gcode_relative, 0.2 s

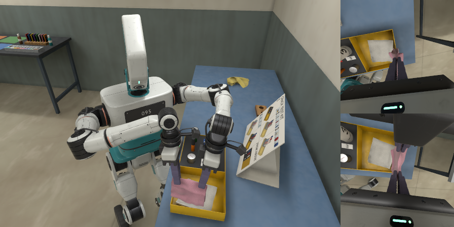R 501 -33 197, 18 3 -98, 76 -64 12, 5. L 559 37 197, -1 -19 -98, 76 -65 11, 5. Base. Camera 991 -317 888, -73 38 -57, 47 88 -1

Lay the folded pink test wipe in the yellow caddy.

T1 G91 G1 X19.2 Y1.1 Z-10.8 A-2.2 B-2.4 C0.2 S0.0
T2 G91 G1 X19.1 Y1.4 Z-10.9 A-2.2 B-2.5 C0.4 S0.0
